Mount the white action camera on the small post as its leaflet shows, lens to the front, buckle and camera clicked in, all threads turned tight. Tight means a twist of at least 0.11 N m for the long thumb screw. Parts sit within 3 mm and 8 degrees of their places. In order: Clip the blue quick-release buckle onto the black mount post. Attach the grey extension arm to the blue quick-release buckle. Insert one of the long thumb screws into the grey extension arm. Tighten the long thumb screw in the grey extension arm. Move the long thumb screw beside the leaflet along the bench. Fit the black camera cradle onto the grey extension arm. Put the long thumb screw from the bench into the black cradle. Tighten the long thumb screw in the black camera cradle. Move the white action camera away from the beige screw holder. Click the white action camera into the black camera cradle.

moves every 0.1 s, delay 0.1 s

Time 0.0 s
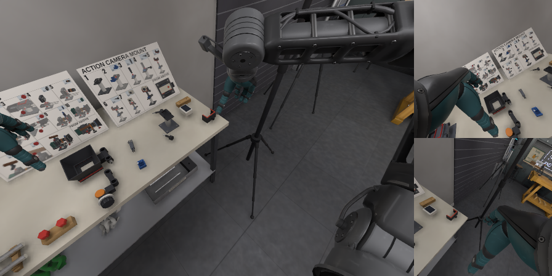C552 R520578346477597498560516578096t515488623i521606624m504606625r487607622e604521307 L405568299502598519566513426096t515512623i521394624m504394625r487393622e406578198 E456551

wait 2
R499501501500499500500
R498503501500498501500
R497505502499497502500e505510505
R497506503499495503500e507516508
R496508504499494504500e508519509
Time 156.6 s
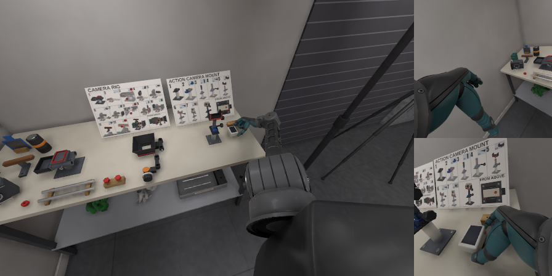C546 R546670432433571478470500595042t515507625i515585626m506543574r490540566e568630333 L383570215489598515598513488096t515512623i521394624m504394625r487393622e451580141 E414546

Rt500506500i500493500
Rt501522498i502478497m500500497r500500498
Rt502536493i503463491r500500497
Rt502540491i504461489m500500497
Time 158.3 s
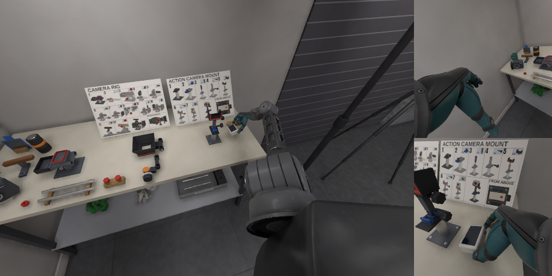C546 R544660426460589477466509594038t514510625i515582625m506544563r490542556e574631327 L383570215489598515598513488096t515512623i521394624m504394625r487393622e451580141 E414546

R495482468503493470500
R505478458506493481500
R510477451510492492500
R499487450515492494500
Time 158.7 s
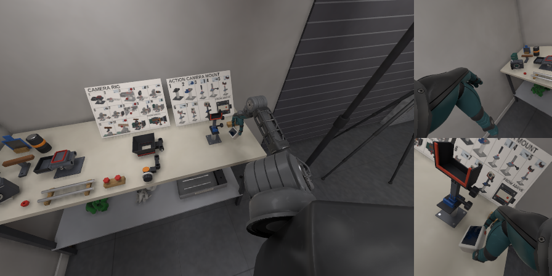C546 R543653413499598481463517591038t514510625i515582625m506545563r490544555e583629320 L383570215489598515598513488096t515512623i521394624m504394625r487393622e451580141 E414546

R477499454520493488500
R458509464521493481500
R450514473519492477500
R448518480517492474500
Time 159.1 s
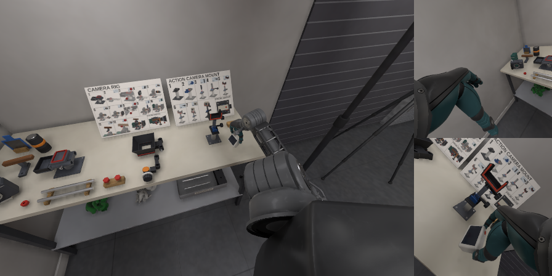C546 R537651396516598507455501589038t514510625i515582625m506545563r490544555e587633300 L383570215489598515598513488096t515512623i521394624m504394625r487393622e451580141 E414546

R448519483516492473500e495498520
R451517486514492475500t505541490e498492535
R459515489511492479500e493495536
R470512492508494485500e487502524
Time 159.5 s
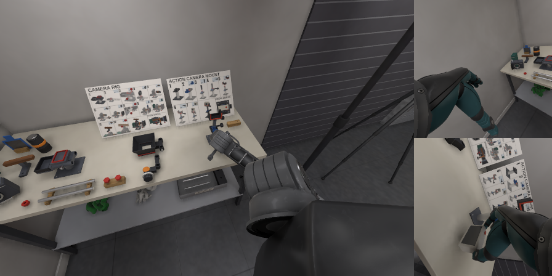C546 R520657389543585529446498584038t515510625i515582625m506545563r490544555e584633305 L383570215488598515598513488096t515512623i521394624m504394625r487393622e451580141 E414546

R479509493505496490500
R490505497502498495500
R497501500501499498500
hold
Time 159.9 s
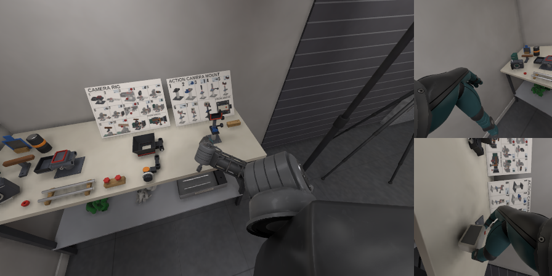C546 R509662386556571542440501580039t517510625i515582625m506545563r490544555e580634313 L383570215488598515598513488096t515512623i521394624m504394625r487393622e451580141 E414546

hold
hold
hold
R500501500
R499502501499500498500
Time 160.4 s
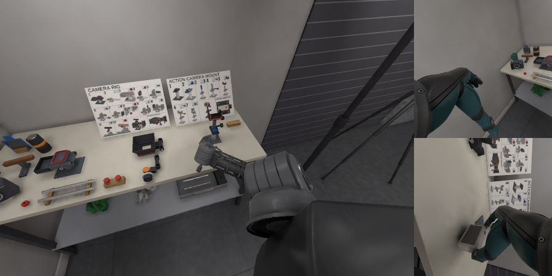C546 R509661386557571542440501580039t517510625i515582625m506545563r490544555e580634313 L383570215489598515598513488096t515512623i521394624m504394625r487393622e451580141 E414546

R498504501
R498503502499501498500
R499504501499501498500
R499503501t502541490
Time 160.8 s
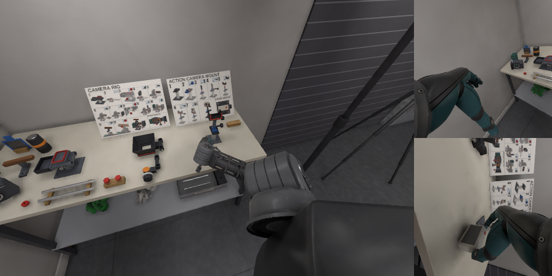C546 R509663387558570541440503580039t517510625i515582625m506545563r490544555e579635313 L383570215489598515598513488096t515512623i521394624m504394625r487393622e451580141 E414546

R499504500
R500504500
R500504500
R500500500
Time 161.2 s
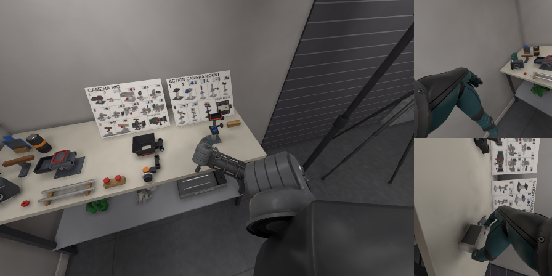C546 R508664387560569540441504580039t516510625i515582625m506545563r490544555e578635314 L383570215489598515598513488096t515512623i521394624m504394625r487393622e451580141 E414546

hold
hold
hold
hold
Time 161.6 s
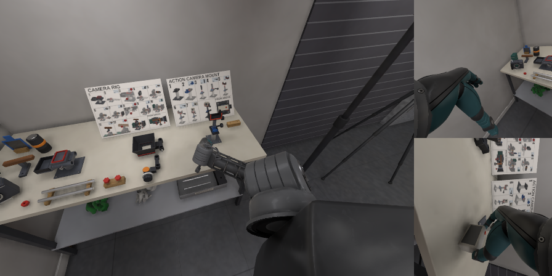C546 R508664387559570540441504580039t516510625i515582625m506545563r490544555e578635314 L383570215489598515598513488096t515512623i521394624m504394625r487393622e451580141 E414546

hold
Rt502537492i504462490
Rt500517498i501482498
Rt500499500i500501500
Rt500497500i500503500
Rt500496500i500505500
Rt500489499i501512500m500499504r500498503
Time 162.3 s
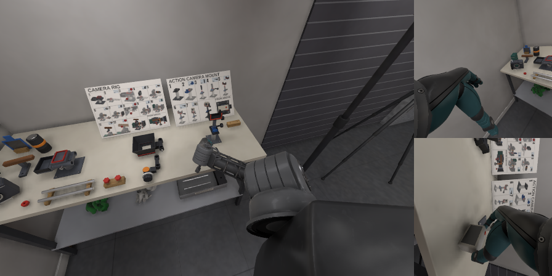C546 R508664387559570540441504580042t516507625i515584625m506545563r490544555e578635314 L383570215489598515598513488096t515512623i521394624m504394625r487393622e451580141 E414546

Rt499488499i500513500m500500506r500497506
Rt499492500i500508500m500500506r500498507
Rt500498500m500500506r500498506
Rm500500505r500499505
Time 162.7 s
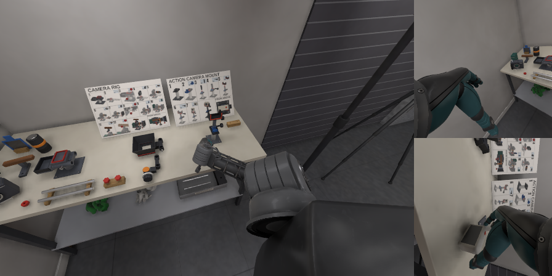C546 R508664387559570540441504580060t515495624i515597625m506544569r490541562e578635314 L383570215489598515598513488096t515512623i521394624m504394625r487393622e451580141 E414546

Rt500502500m500499504
hold
Rm500500501
Rm500500501
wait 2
R499486499t500499500i500501500
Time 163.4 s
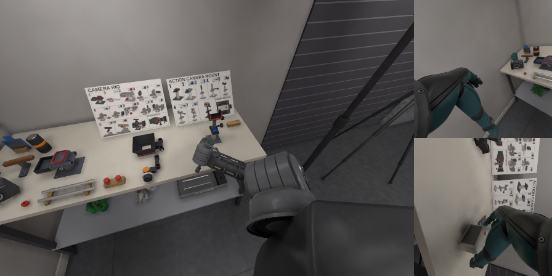C546 R508664387559570540441504580058t515497624i515597626m506543574r490540566e578635314 L383570215489598515598513488096t515512623i521394624m504394625r487393622e451580141 E414546

R498473498499500502500
R500467499494500509500
R505472500488500516500
R510480500484501522500
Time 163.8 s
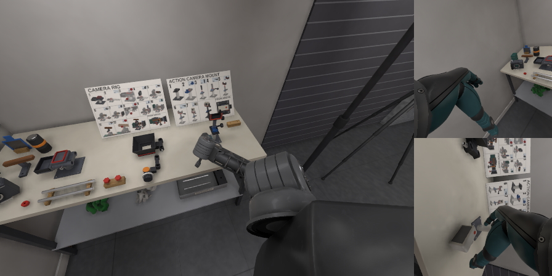C546 R508655386554576536440504580059t515496624i515598626m506543574r490540566e578635314 L383570215488598515598513488096t515512623i521394624m504394625r487393622e451580140 E414546

R512489501483501525500e506503482
R513495502483501526500e514495487
R514497503483501526500e514494488
R514499503482501526500e506499486
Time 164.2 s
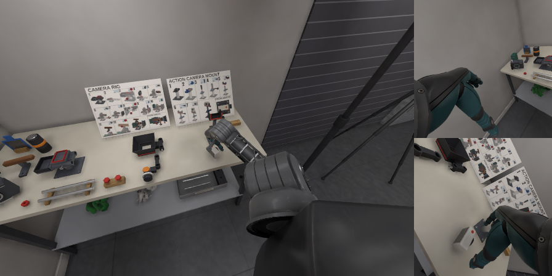C546 R512651386525596515440503580059t515496624i515598626m506543574r490540566e581635308 L383570215489598515598513488096t515512623i521394624m504394625r487393622e451580141 E414546

R513502502482501526500
R512504502482501526500
R513506502482501526500
R513507502483500526500
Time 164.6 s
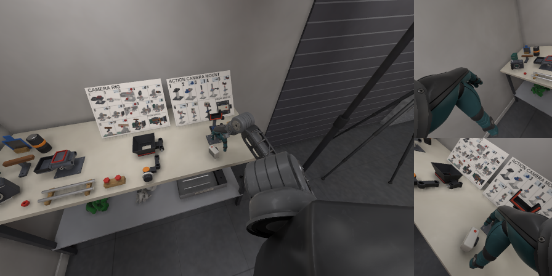C546 R516652386490599490440502580059t515496624i515598626m506543574r490540566e581636303 L383570215489598515598513488096t515512623i521394624m504394625r487393622e451580141 E414546

R513509502483500525500
R511510501485501523500
R509510501487501520500
R506508501490500515500
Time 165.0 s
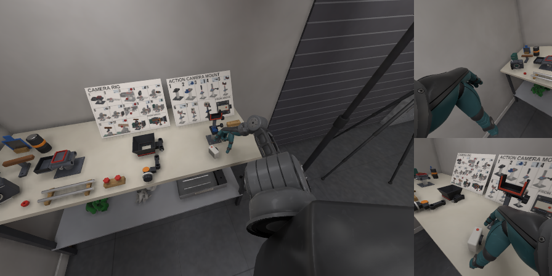C546 R519655386458585469440500580059t515496624i515598626m506543574r490540566e578639300 L383570215489598515598513488096t515512623i521394624m504394625r487393622e451580140 E414546

R504506501493500509500
R502502501497500504500
R501501499499500502500
hold
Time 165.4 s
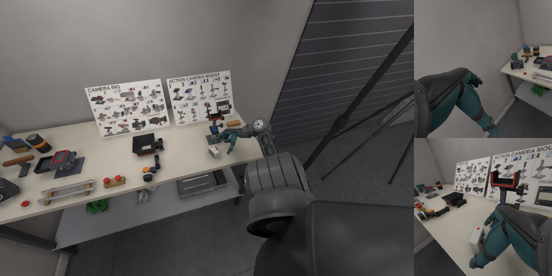C546 R521657386449577462440500580059t515496624i515598626m506543574r490540566e576640300 L383570215489598515598513488096t515512623i521394624m504394625r487393622e451580140 E414546

hold
hold
R493503503500500499500
R486507506
R479510507500501499500
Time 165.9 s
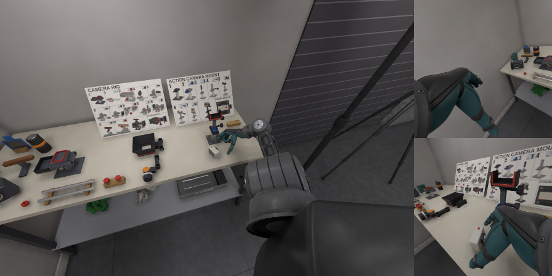C546 R520657386449577462440500580059t515496624i515598626m506543574r490540566e576640301 L383570215489598515598513488096t515512623i521394624m504394625r487393622e451580141 E414546

R479512506
R483514501
R489513498
R495509497
